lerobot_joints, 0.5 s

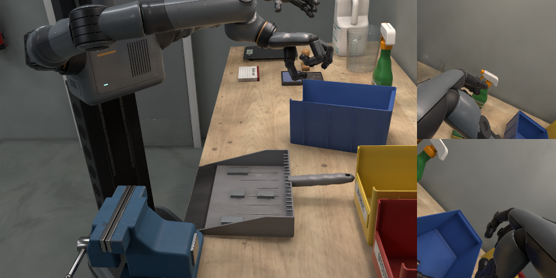R joints 109 20 -82 62 -119 41 -138, 659 239 185, 52 10 -85, 63 62 46, 21, tips 17 20 108, 26 72 109, 6 44 75, -13 40 67. L joints -45 71 81 130 -108 68 -73, 434 421 286, 83 -32 -47, -33 -94 5, 96, tips 17 13 122, 29 -106 123, 6 -107 125, -18 -107 121. Torso joints 577. Camera 1265 -525 541, -72 51 -48, 61 79 -8
{"right_j1.pos": 109.5, "right_j2.pos": 19.9, "right_j3.pos": -82.4, "right_j4.pos": 62.0, "right_j5.pos": -119.2, "right_j6.pos": 41.0, "right_j7.pos": -138.5, "right_grip.pos": 22, "right_thumb_x.pos": 17.5, "right_thumb_y.pos": 20.5, "right_thumb_z.pos": 107.6, "right_index_x.pos": 26.3, "right_index_y.pos": 72.4, "right_index_z.pos": 109.3, "right_middle_x.pos": 5.6, "right_middle_y.pos": 43.7, "right_middle_z.pos": 74.7, "right_ring_x.pos": -13.1, "right_ring_y.pos": 40.1, "right_ring_z.pos": 66.7, "left_j1.pos": -45.3, "left_j2.pos": 71.1, "left_j3.pos": 80.9, "left_j4.pos": 129.5, "left_j5.pos": -108.1, "left_j6.pos": 68.1, "left_j7.pos": -72.6, "left_grip.pos": 100, "left_thumb_x.pos": 16.9, "left_thumb_y.pos": 12.6, "left_thumb_z.pos": 122.0, "left_index_x.pos": 29.1, "left_index_y.pos": -106.0, "left_index_z.pos": 123.5, "left_middle_x.pos": 5.6, "left_middle_y.pos": -106.9, "left_middle_z.pos": 124.6, "left_ring_x.pos": -18.0, "left_ring_y.pos": -107.0, "left_ring_z.pos": 121.0, "t1.pos": 577.4}

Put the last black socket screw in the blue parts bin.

{"right_j1.pos": 105.0, "right_j2.pos": 40.5, "right_j3.pos": -76.1, "right_j4.pos": 91.6, "right_j5.pos": -134.5, "right_j6.pos": 37.3, "right_j7.pos": -114.1, "right_grip.pos": 45, "right_thumb_x.pos": 17.4, "right_thumb_y.pos": 3.9, "right_thumb_z.pos": 122.2, "right_index_x.pos": 27.6, "right_index_y.pos": 90.0, "right_index_z.pos": 124.7, "right_middle_x.pos": 5.6, "right_middle_y.pos": 43.7, "right_middle_z.pos": 74.9, "right_ring_x.pos": -13.1, "right_ring_y.pos": 40.1, "right_ring_z.pos": 66.8, "left_j1.pos": -45.3, "left_j2.pos": 71.1, "left_j3.pos": 80.8, "left_j4.pos": 129.4, "left_j5.pos": -108.1, "left_j6.pos": 68.1, "left_j7.pos": -72.6, "left_grip.pos": 100, "left_thumb_x.pos": 16.8, "left_thumb_y.pos": 12.6, "left_thumb_z.pos": 122.0, "left_index_x.pos": 29.1, "left_index_y.pos": -105.9, "left_index_z.pos": 123.5, "left_middle_x.pos": 5.6, "left_middle_y.pos": -106.9, "left_middle_z.pos": 124.6, "left_ring_x.pos": -18.0, "left_ring_y.pos": -107.0, "left_ring_z.pos": 121.0, "t1.pos": 577.3}
